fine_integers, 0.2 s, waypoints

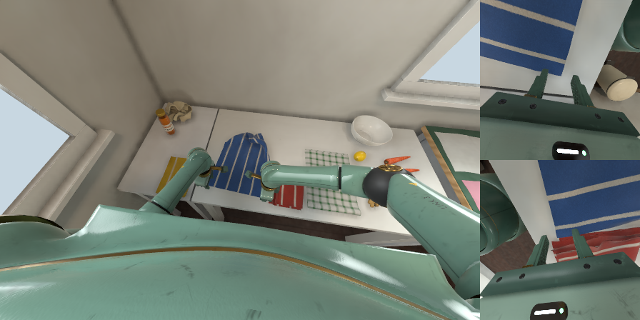R 337 -70 43, 0 -1 -100, 100 -7 0, 46. L 359 194 41, 0 0 -100, -100 9 0, 46. Base. Head 8 60. Camera 94 9 745, 50 7 -87, 14 -99 0
33681,-7038,4272,22924,21389,-153,4613,35916,19382,4051,-21137,23227,-71,4553,0,0,0,1401,10461

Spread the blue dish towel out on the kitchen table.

33310,-7248,2563,22819,21500,-100,4613,35610,19551,2508,-21090,23273,-102,4553,-4,-24,-10,1449,10445
